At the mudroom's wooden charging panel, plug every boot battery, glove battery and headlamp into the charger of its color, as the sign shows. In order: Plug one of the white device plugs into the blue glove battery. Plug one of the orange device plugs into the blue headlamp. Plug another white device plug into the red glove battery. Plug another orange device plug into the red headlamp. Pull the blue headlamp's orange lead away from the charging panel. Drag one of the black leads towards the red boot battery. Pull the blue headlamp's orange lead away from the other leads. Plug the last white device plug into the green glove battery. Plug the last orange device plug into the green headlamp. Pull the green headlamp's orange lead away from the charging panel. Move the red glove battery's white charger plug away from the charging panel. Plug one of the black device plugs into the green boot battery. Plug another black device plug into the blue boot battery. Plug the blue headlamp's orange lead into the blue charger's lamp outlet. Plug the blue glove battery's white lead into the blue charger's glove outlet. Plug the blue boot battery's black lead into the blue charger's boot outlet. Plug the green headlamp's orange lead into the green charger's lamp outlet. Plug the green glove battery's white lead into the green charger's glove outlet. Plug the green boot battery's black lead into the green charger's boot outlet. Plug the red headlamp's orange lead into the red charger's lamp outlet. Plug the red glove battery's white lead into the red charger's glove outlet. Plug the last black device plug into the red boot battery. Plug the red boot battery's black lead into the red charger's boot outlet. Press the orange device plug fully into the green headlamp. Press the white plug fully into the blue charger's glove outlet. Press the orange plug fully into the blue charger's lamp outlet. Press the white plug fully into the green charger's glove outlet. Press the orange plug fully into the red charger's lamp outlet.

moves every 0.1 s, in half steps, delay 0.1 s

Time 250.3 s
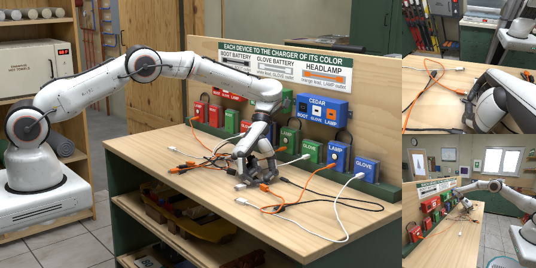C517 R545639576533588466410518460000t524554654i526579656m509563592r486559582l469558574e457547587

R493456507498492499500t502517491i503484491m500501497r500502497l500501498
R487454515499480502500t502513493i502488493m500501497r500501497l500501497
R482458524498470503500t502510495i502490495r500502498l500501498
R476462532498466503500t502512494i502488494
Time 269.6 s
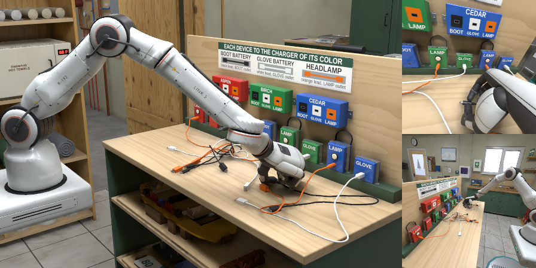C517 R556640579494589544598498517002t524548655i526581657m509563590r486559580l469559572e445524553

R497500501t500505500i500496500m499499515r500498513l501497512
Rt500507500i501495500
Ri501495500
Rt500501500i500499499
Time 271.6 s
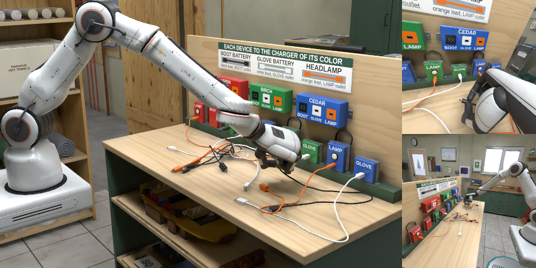C517 R555624581506589545600495495000t525553654i527579657m509564590r486561580l469559573e431510559

R462474556502538501500t503521489i504480488
R459504571499538504500t503523487i505478486
R471530575498538506500
R485540572498536506500t503524486i504478486
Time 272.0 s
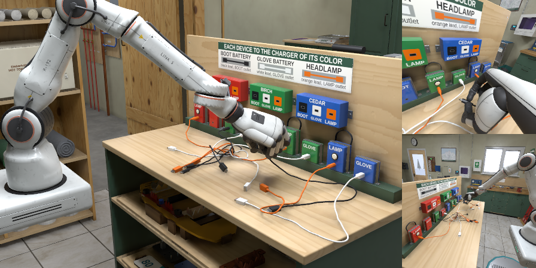C517 R549620593519588543594496466000t525553655i526578656m509564589r486561579l469559572e421505568

R477530576498534506500
R461508580498534503500
R451492583497534501500
R457490582496534499500
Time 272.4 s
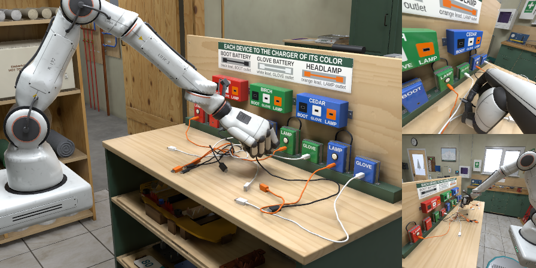C517 R544624609527589536582498442000t525554655i526578656m509564589r486561579l469559572e419505578

R473500579497532501500
R488514571499528502500
R498522557499520502500
R502518543500512500500
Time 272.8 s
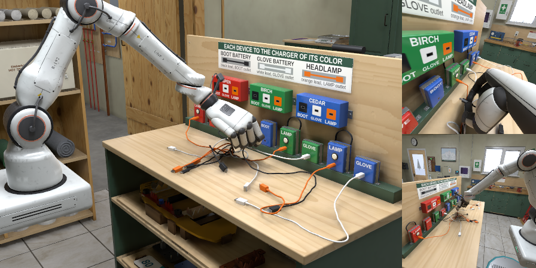C517 R539625625535590527566496425000t525554655i526578656m509564589r486561579l469559572e421509589

R503508521
R501500506502500501500
R498498499
Rt503521488i503482489l500501499
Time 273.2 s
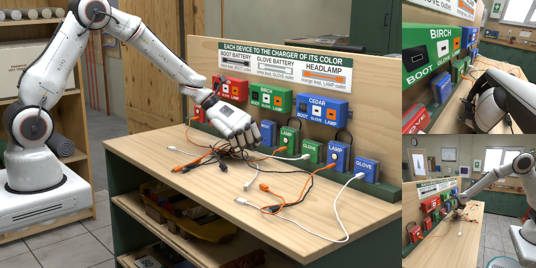C517 R540627629536590525563497423000t525554655i526578656m509564589r486561579l469559572e422510591

Rt502517491i502486493m500501498r499501498l500501498
Rt502512493i501490495
R501498496t502512494m500500499r500501499l501500500
Rm500500501
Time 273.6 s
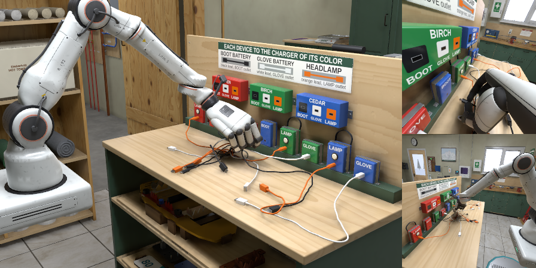C517 R540628629536590526564497423000t525553655i526578657m509565587r485562578l468560571e422510591

Rr500500501
Rm500500501
hold
R501498498
R509498508497508501500
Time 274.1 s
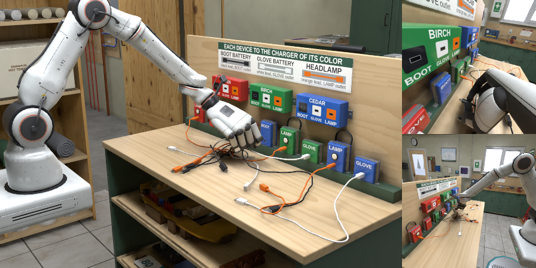C517 R540627629536590526564497423000t525553655i526578657m509564588r486562579l468560571e423510591

R524496526494520506500
R522498532494522508500t502514493i502489495m500500501l501499501
R509500518t502516491i502487493
Rt503518490i503484491
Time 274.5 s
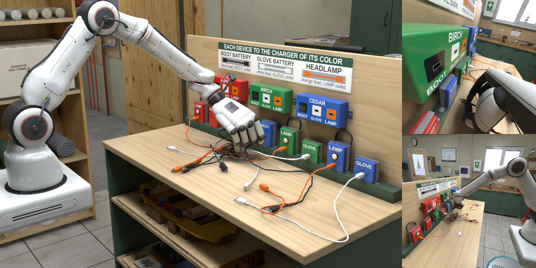C517 R544628633534592518554496416000t525553655i526578657m509564589r486562579l469559572e427516597

Rt503520488i503482489
Rt502517491i501485492m500500499r500500499l500501499
Rt502512494i497489493
Rt505511494
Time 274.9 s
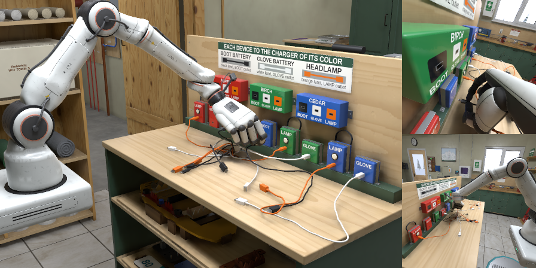C517 R544627633535592519554496416000t523554655i526579658m509564588r486561579l468560571e427516597

Rl501500500
R500498500i502489494
R507500504500506500500
R513500509500512500500
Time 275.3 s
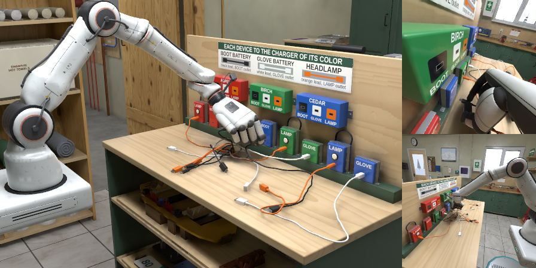C517 R545627633535592518553497415000t526553655i526578657m509564588r486561578l468560571e428517597

R512500511499510502500
R510498510t502515492i503488493m500500501r500500501l501499501
R508498506i503487493
R505498503t501513493i502490494
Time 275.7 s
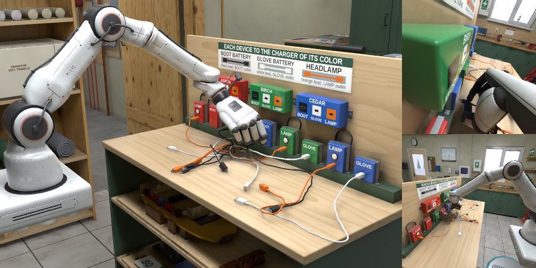C517 R547628636535592516549496413000t526553655i527578657m509564589r486561579l469559572e431520600

R503498502501498498500r499500499
R505498503
hold
Rt502514492i502487493
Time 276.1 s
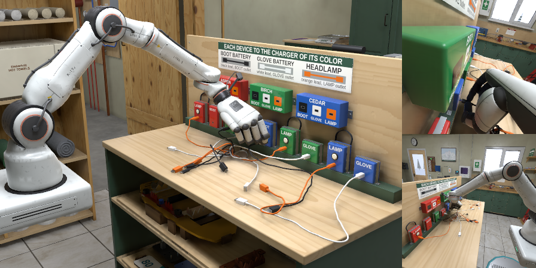C517 R548628636535592516550496413000t525553655i527579657m509564589r485561579l469559572e431520600

Rt503517491i503485492
Rt503519489i503483490
Rt503521488i502480488
R502500501t504523486i501477485
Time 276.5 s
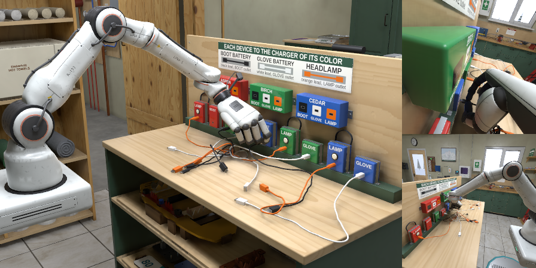C517 R548628636536592517550496413000t524554654i527579658m509564589r485561579l469559572e431520600

R502500501t505521488i503479487
Rt505523487i503477485
R502498501t506524486i504476484
hold
